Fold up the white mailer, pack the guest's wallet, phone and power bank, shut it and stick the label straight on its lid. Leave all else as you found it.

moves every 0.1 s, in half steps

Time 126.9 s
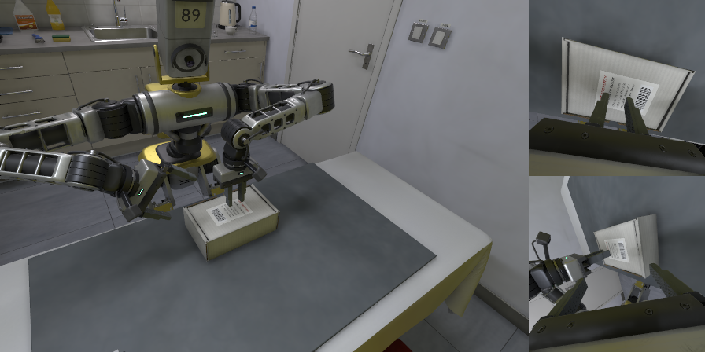C536 R458617383566561543449579466110e353590377 L489636400500600500417500445028e546571446

R489492494 L454526469
R497498497 L473540482
L491536494
L498524500
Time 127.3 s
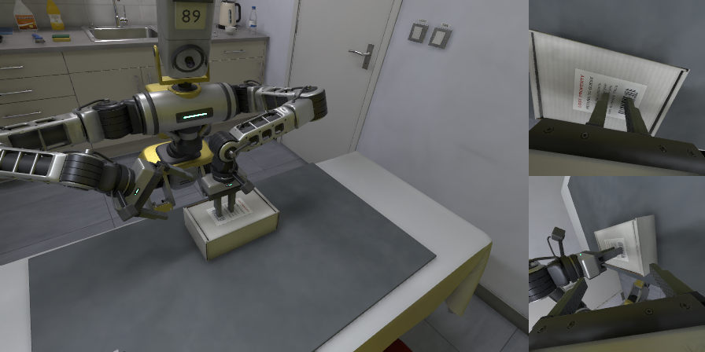C536 R457617382566561543449579466110e352591378 L484643397500600500417500445028e540574439

L500512500
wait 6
R500500498
hold
hold
L500504502
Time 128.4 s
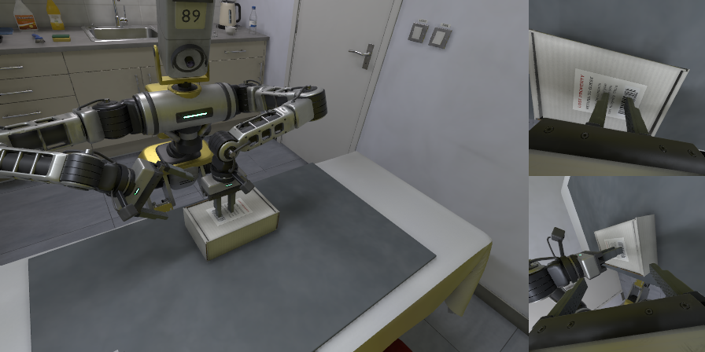C536 R457617382566561543449579466110e352591378 L484643397501600500417500445028e540574439

L502492502502500500540
R500500498 L507464506500500500540
L514438511500500502540
L533434528500500502540
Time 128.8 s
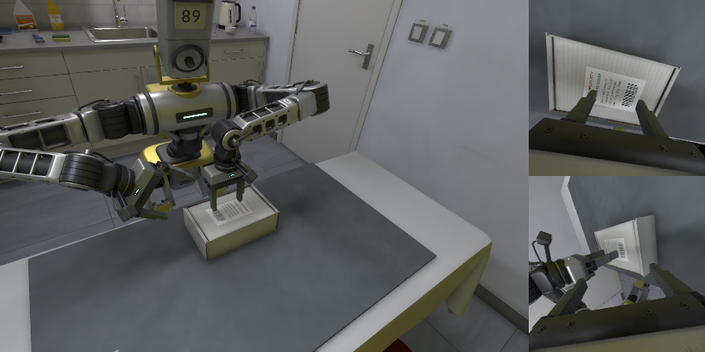C536 R457617382566561543449579466110e352591378 L486634399500600500417500445084e542571442

L552444542500500500540e541470556
L566460553e550478570
L575476560e556494580
L578484562e557504586
